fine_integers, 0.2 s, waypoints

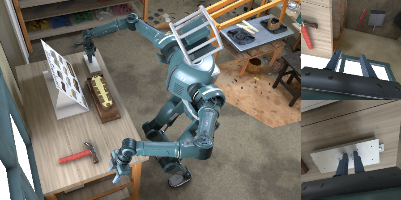R 438 -580 35, 0 0 -100, -1 -100 0, 15. L 591 352 201, 34 -1 -94, 2 100 0, 51. Base. Camera 762 949 1476, -30 -57 -77, -91 40 7
43842,-57998,3508,-31381,83,62,1541,59115,35187,20091,268,27908,-104,5051,0,0,0

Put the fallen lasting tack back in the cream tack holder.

43831,-58113,3407,-31380,104,92,1582,59132,35150,20104,270,27910,-97,5051,1,-12,-1
